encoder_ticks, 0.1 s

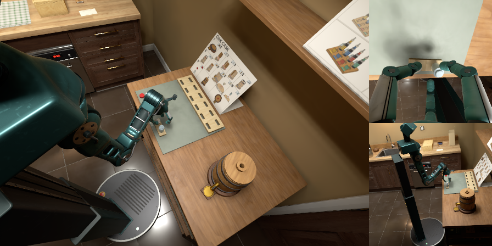R joints -2 3 123 14 -94 145, 421 11 97, 0 -19 -98, -77 -62 12, 45, tips 0 -30 153, 27 15 153, -26 15 152. Torso joints 811. Base. Camera 51 -300 925, 45 22 -86, 60 -79 12
2023,2085,3443,2203,973,3694,45,0,-30,153,27,15,153,-26,15,152,811,0,0,2048

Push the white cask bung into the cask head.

2037,2061,3409,2285,1054,3727,45,0,-30,153,27,16,153,-26,16,152,812,0,0,2048
